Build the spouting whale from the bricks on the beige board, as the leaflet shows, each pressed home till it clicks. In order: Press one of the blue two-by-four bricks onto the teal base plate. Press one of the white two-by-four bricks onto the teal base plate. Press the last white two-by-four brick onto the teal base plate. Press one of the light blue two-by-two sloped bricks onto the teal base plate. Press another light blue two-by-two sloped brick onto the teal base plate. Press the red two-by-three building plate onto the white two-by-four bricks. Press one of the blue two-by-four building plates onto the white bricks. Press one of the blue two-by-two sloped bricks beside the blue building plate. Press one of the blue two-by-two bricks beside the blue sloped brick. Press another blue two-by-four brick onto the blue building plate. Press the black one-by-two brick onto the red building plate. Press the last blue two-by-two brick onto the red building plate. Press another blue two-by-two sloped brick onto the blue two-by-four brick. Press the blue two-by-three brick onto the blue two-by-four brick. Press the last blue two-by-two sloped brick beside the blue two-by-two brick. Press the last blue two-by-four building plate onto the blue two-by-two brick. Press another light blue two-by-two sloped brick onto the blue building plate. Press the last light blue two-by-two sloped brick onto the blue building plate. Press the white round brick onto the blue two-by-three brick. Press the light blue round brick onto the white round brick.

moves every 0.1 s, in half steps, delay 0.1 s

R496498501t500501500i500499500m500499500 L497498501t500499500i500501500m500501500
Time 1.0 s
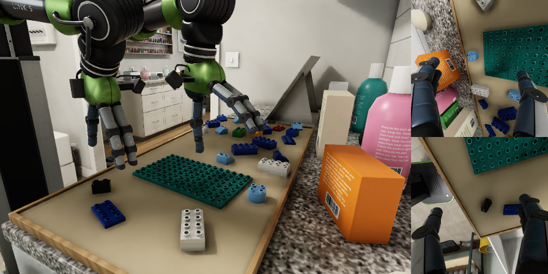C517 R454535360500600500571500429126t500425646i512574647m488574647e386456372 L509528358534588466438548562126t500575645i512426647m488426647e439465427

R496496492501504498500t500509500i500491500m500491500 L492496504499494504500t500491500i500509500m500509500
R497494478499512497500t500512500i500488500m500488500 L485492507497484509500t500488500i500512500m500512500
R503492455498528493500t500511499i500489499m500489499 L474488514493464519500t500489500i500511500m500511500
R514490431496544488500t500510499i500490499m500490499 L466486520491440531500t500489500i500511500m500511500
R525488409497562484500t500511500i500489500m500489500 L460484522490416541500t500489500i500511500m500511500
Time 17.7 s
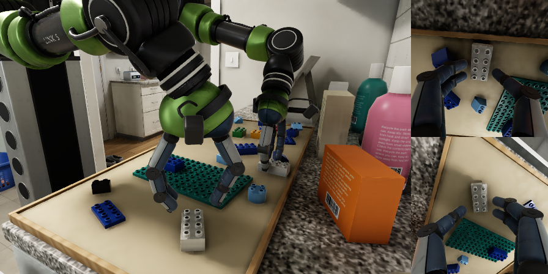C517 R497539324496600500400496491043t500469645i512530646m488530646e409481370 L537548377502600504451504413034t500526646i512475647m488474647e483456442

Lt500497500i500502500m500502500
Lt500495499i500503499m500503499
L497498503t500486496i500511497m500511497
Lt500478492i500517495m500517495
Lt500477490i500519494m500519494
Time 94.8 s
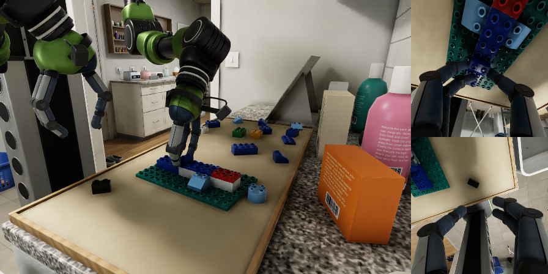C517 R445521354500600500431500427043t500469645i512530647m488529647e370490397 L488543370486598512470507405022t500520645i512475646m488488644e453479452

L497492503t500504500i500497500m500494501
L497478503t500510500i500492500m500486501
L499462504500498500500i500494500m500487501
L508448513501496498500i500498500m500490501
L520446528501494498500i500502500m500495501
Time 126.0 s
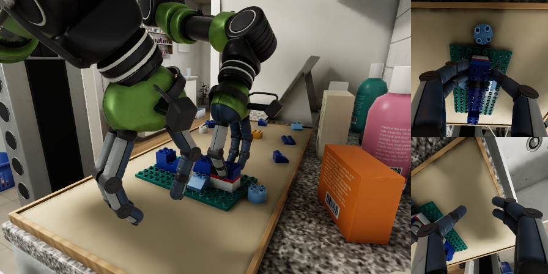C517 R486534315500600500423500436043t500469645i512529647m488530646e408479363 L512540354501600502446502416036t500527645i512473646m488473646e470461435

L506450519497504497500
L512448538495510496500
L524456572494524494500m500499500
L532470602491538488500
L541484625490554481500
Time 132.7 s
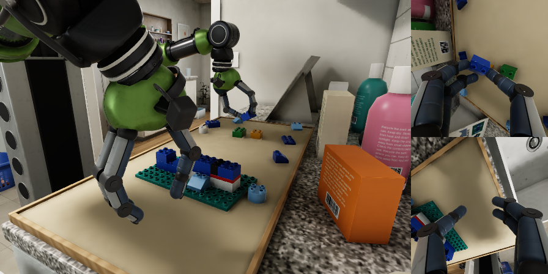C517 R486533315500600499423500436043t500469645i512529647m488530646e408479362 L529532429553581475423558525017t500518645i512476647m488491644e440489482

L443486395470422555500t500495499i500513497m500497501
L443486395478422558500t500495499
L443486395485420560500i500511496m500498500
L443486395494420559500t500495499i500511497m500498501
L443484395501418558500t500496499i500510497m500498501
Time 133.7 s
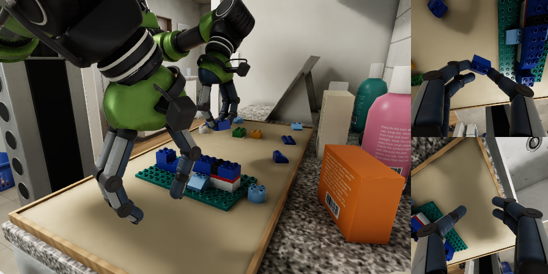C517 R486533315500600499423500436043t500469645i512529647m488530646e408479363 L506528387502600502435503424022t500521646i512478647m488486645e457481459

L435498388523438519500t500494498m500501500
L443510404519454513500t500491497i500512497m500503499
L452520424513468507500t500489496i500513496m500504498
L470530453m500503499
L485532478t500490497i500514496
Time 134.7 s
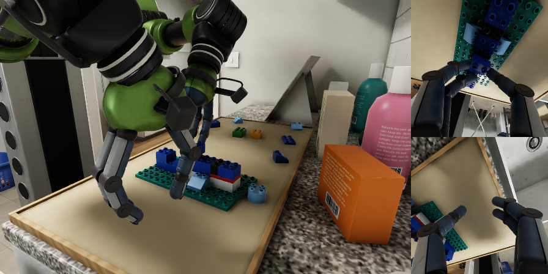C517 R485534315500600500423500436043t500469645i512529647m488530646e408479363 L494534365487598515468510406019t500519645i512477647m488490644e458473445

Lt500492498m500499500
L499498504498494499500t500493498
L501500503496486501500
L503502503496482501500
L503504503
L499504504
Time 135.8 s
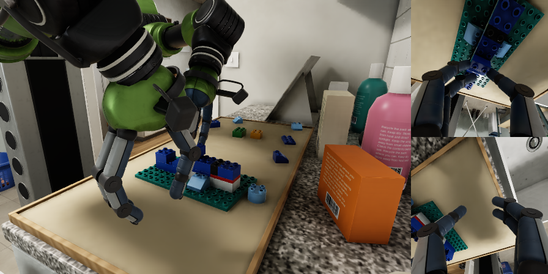C517 R485533315500600500423500436043t500469645i512529647m488530646e408479363 L494535365486598512476508403019t500520645i512477647m488489644e457475447

L499512504
L499516504
L499518504t500492498i500514496
L499518504t500491498i500515496m500501500
L499514504t500491497
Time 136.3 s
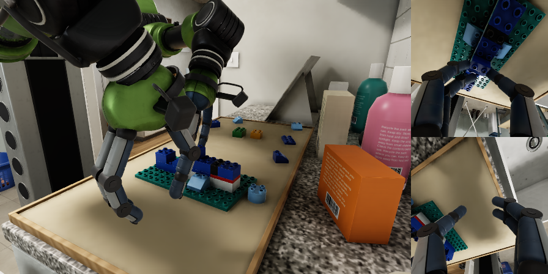C517 R485533315500600499423500436043t500469645i512529647m488530646e408479362 L494536365486598511476508403019t500519645i512477646m488489644e458475447

Li500514496
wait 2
L499506504t500496499i500508498
L499500504t500501500i500501500m500501500
L497498503498500499500t500502500i500499500m500498500
L497496503t500503500i500498500m500497500
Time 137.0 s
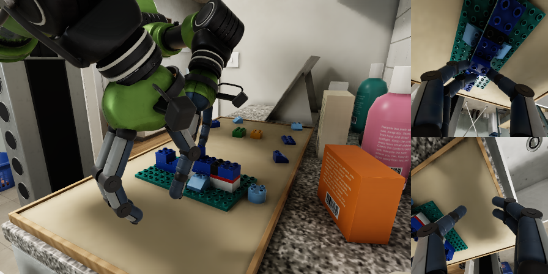C517 R485534315500600500423500436043t500469645i512529647m488530646e408479362 L494536365486598512476508403020t500520645i512476647m488489644e458475447

L497494503t500503500i500497500m500495500
L499490504t500508500i500493500m500488501
L499476504t500508501i500492500m500486502
L501462504i500497500m500488502
L502450518500498500500t500503500i500501500
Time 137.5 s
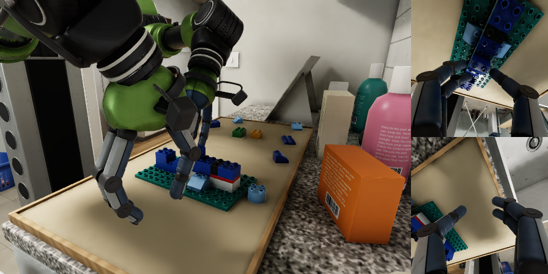C517 R485533315500600500423500436043t500469645i512529647m488530646e408479363 L494534365486598511476507403039t500528645i512468647m488476645e457475447

R499498502 L504448537501496498500t500502500
L509460577501494498500m500498501
L513474615499492496500
L519492646500490494500m500499500
L520504662498488493500
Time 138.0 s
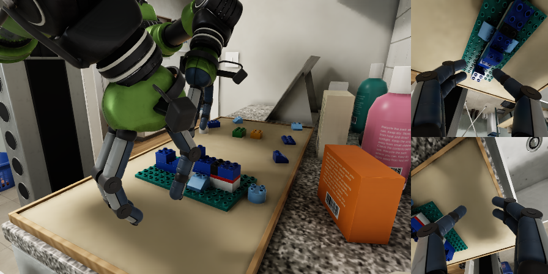C517 R485534315500600500423500436043t500469645i512529647m488530646e408479362 L496526377487599510479507402043t500531645i512470647m488470647e453482459

L520512668498486493500
L519518670498484493500
L519518670499482491500
L520518668499478491500
L520518668500476489500
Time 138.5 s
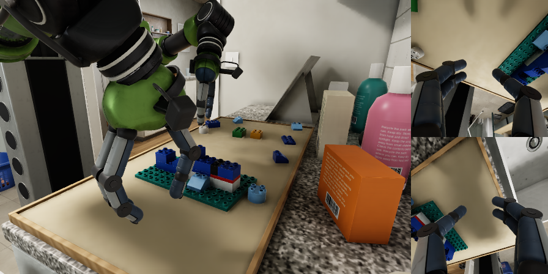C517 R485533315500600500423500436043t500469645i512529647m488530646e408479362 L500529410492599507490506401043t500531645i512470647m488470646e439489480

L520518668500472489500
L520520666500470489500
L521520664499466491500
L520520662499464491500
L519522657499462491500
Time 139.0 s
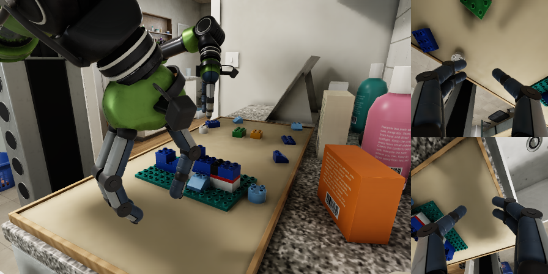C517 R485533315500600500423500436043t500469645i512529647m488530646e408479362 L504533443497600504511504401043t500531645i512470647m488470646e423490491

L517522639500464494500
L514522617500468494500
L510522586501474496500
L507522560501482496500
hold
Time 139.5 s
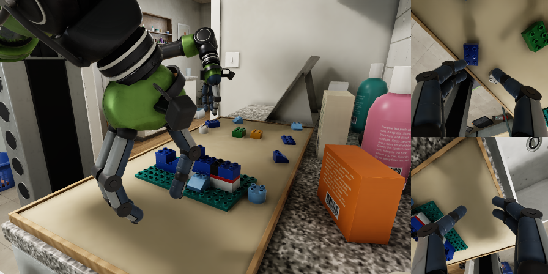C517 R485533315500600500423500436043t500469645i512529647m488530646e408479362 L507537467500600502533502405043t500531645i512470647m488470646e415489490

L501508515
hold
hold
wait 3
L500500500
hold
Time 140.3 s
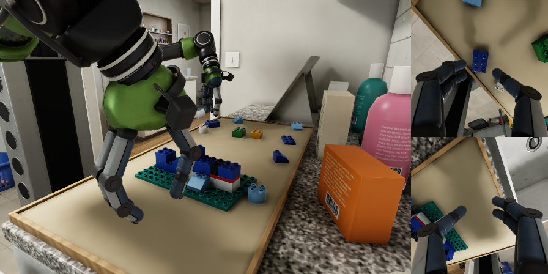C517 R486533315500600499423500436043t500469645i512529647m488530646e408479362 L507538470501600503535502406043t500531645i512470647m488470646e414489490

hold
L498500499
hold
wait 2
L499508504501498503500
L498520506502498505500
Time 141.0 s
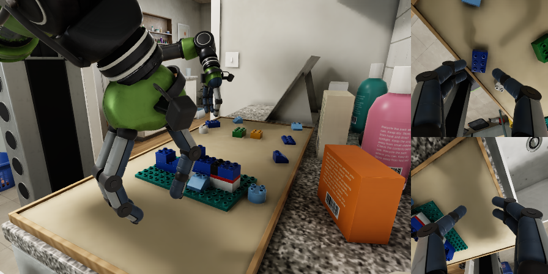C517 R486533315500600499423500436043t500469645i512529647m488530646e408479362 L507539470501600503535503406043t500531645i512470647m488470646e414489490

L498536506
L499548504501498503500
L499546502
L497538501t500496500i500504500m500504500
L497524501t500488500i500512500m500512500
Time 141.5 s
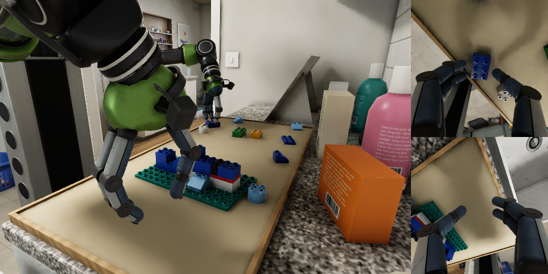C517 R486533315500600499423500436043t500469645i512529647m488530646e408479362 L507547470498600504537504407042t500530645i512471647m488471646e415489490

L497514501t500494499i500504499m500504499
Lt500498500i500502500m500502500
Lt500496499i500503499m500503499
Lt500487496i500511498m500510498
Lt500479492i500517495m500517495
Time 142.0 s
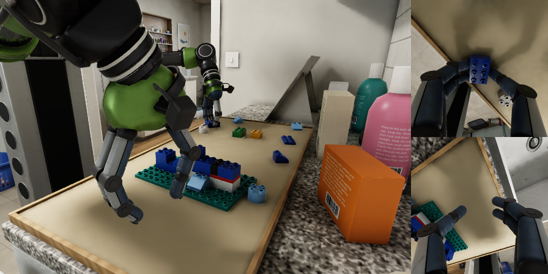C517 R486533315500600499423500436043t500469645i512529647m488530646e408479362 L507549470499600504537504407027t500522645i512478646m488477646e415489490

Lt500477491i500518494m500518494
L497496501t500478491i500518494m500518494
L497484501t500479491
L499468497
L499452485500506500500
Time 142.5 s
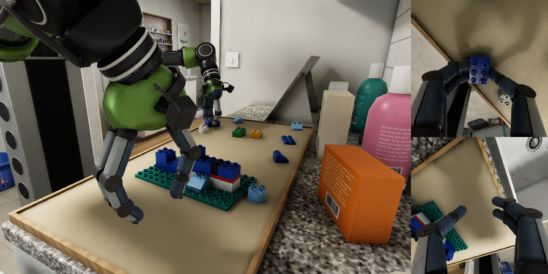C517 R486533315500600499423500436043t500469645i512529647m488530646e408479362 L507547470499600504537504407025t500521644i512478646m488478646e415489490

L498442463499514502500
L497442429499528502500
L495448399499538502500
L494460373500546500500
L491468361500548500500
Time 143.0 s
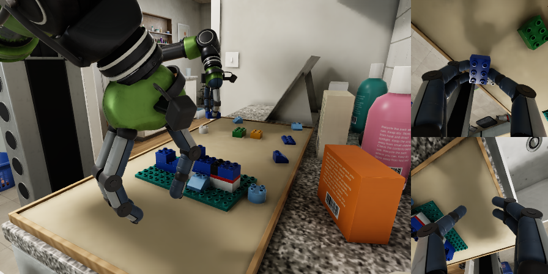C517 R486533315500600499423500436043t500469645i512529647m488530646e408479362 L507537456499600505519505402025t500521644i512478646m488478646e421490491

L491472355498548499500
L493476351497548501500
L492476349497546501500
L492478349499542502500
L492478349500540500500
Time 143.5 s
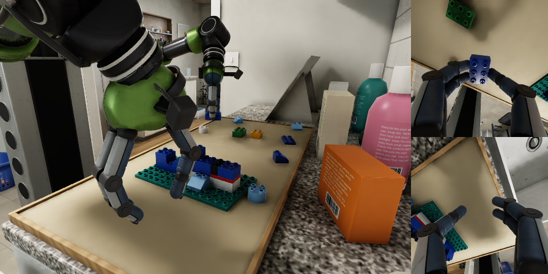C517 R486533315500600499423500436043t500469645i512529647m488530646e408479362 L506532426500600505486505401025t500521644i512478646m488478646e435490485

L492478347500538500500
L493478345498536499500
L493476345498534499500
L493476345498530499500
L492476347500528500500
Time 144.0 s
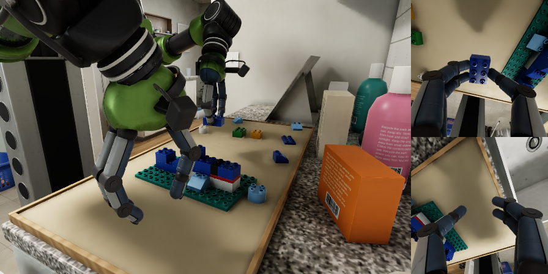C517 R486533315500600499423500436043t500469645i512529647m488530646e408479362 L505528395502600506463506407025t500521644i512478646m488478646e450485468

L492480347500526500500
L491484351500524500500
L493494364498522499500
L492504385498518499500
L494522420498512499500
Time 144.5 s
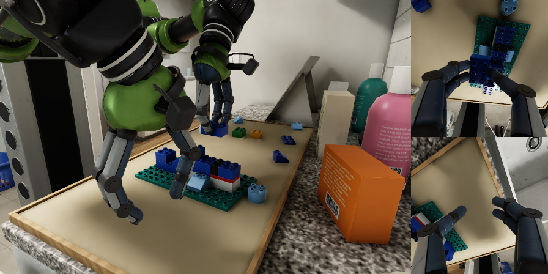C517 R486534315500600499423500436043t500469645i512529647m488530646e408479363 L505526366503600506448507415025t500521644i512478646m488478646e460474447

L496538452
L498544480
L499540496
L499526502
hold
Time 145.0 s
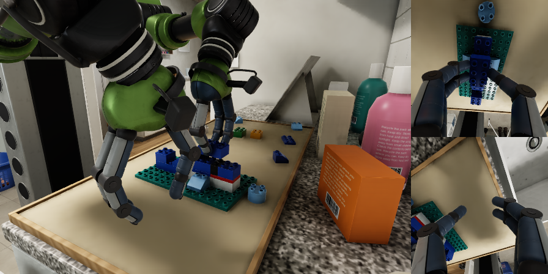C517 R485533315500600500423500436043t500469645i512529647m488530646e408479363 L504533359503600506446506416025t500521644i512478646m488478646e462470442

hold
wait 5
Lt500480492i500519493
L501496504
hold
hold
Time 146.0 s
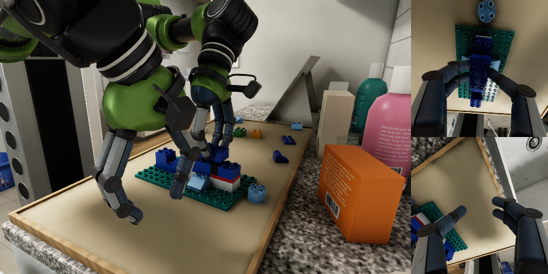C517 R485533315500600500423500436043t500469645i512529647m488530646e408479363 L504534359503600505446506416025t500521644i512478646m488478646e462470442

L499498504
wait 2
L494502504498502499500
L490504505
L489506507
L492504506
L494502504500502500500
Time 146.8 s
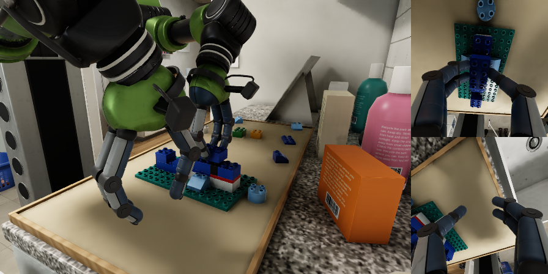C517 R485533315500600500423500436043t500469645i512529647m488530646e408479362 L503535360503600505445506417025t500521644i512478646m488478646e461471443

hold
L497502503
L499504504
L499508504503500499500
L499512504505500498500
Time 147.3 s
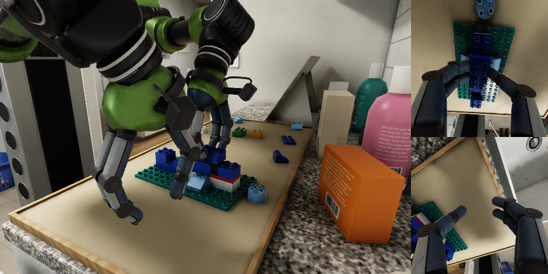C517 R485533315500600500423500436043t500469645i512529647m488530646e408479362 L503535360503600505444506417025t500521644i512478646m488478646e461471443

L499516502508500496500
L499520504507500498500
L499522504501500503500
L500522506493500508500
L500518506490500509500
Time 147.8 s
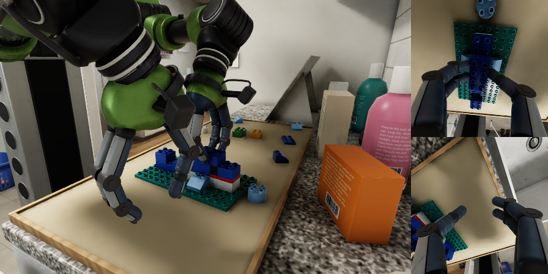C517 R485533315500600499423500436043t500469645i512529647m488530646e408479362 L503536360504600507444509417025t500520644i512478646m488478646e462470441

L500516506t500480492i500518494
hold
hold
hold
L499508504500500500500t500489497i500509498m500509498
L499502504t500501500i500501500m500501500
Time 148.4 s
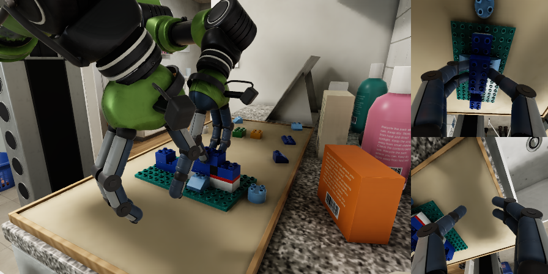C517 R485533315500600499423500436043t500469645i512529647m488530646e408479362 L503537360501600504444504417025t500520644i512478646m488478646e462470442

L499500504t500502500i500499500m500499500
L499498504t500502500i500498500m500498500
Lt500503500i500497500m500497500
L497490503t500506500i500495500m500495500
L497474503t500506500
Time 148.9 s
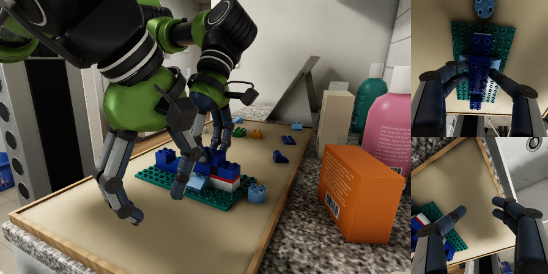C517 R486534315500600500423500436043t500469645i512529647m488530646e408479362 L503537360501600504444504417033t500524644i512474646m488474646e462471443

L501460504t500505501
L511450510499498497500
L526452522499494497500i500499501
L553466537499488496500
L576484554500484494500
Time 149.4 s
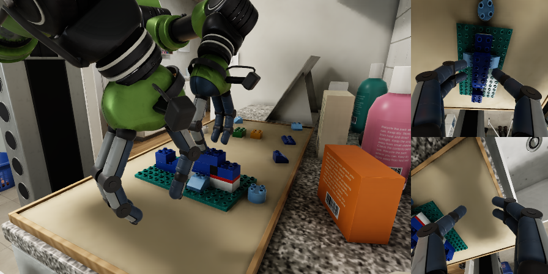C517 R485533315500600500423500436043t500469645i512529647m488530646e408479362 L505529361502600503446504416043t500530645i512470647m488471646e462472445

L593500567500480489500
L602512572498478487500
L604518572499478485500
L603524574500478483500
L601528574500480483500
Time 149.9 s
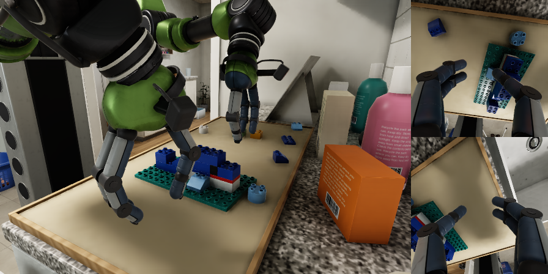C517 R486533315500600500423500436043t500469645i512529647m488530646e408479362 L524530374509600503458507409043t500530645i512470647m488471646e466473451

L600530571497480484500
L593530567496482486500
L583528559497484490500
L563526545498488493500
L542522532499490496500
